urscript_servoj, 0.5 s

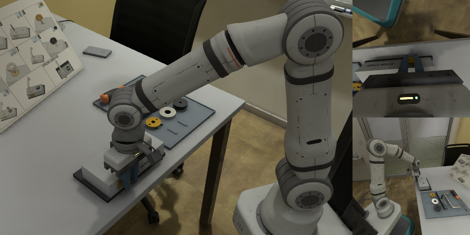R joints 19 10 117 0 54 38, 460 -139 36, 0 0 -100, 84 54 0, 15. Torso joints 242. Base. Camera 567 418 691, -28 -73 -62, -95 32 5
servoj([0.3360, 0.1695, 2.0401, 0.0047, 0.9339, 0.6592])
rq_move(220)
set_torso([0.242])
set_base([0.000, 0.000, 0.0000])

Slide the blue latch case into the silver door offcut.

servoj([0.3364, 0.1681, 2.0435, 0.0027, 0.9313, 0.6606])
rq_move(186)
